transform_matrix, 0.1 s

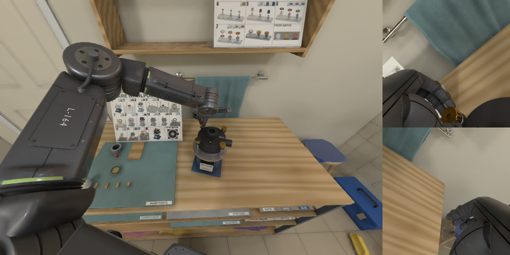R 419 -386 382, 0 0 -100, 100 0 0, 81, tips 13 -10 103, 18 89 104, 3 90 105, -11 90 102, -24 88 86. L 584 114 228, -1 1 -100, -91 -42 0, 15, tips 14 -26 104, 19 -54 104, 5 -54 105, -8 -33 52, -18 -33 47. Base. Head 18 42. Camera 133 23 616, 71 23 -67, 31 -95 0
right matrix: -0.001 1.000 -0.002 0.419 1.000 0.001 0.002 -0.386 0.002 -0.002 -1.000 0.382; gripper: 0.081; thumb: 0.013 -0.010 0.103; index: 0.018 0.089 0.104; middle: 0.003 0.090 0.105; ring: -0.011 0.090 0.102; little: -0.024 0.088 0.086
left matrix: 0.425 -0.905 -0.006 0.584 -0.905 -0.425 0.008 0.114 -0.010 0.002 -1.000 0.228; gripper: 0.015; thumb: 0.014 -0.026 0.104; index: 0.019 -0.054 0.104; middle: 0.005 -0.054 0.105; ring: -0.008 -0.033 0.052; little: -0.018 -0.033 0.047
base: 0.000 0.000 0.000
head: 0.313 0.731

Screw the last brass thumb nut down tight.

right matrix: -0.001 1.000 -0.002 0.419 1.000 0.001 0.002 -0.385 0.002 -0.002 -1.000 0.383
left matrix: -0.072 -0.997 -0.003 0.585 -0.997 0.072 0.002 0.115 -0.002 0.003 -1.000 0.229; gripper: 0.001; thumb: 0.016 -0.055 0.090; index: 0.018 -0.040 0.100; middle: 0.004 -0.039 0.098; ring: -0.008 -0.033 0.050; little: -0.017 -0.033 0.045
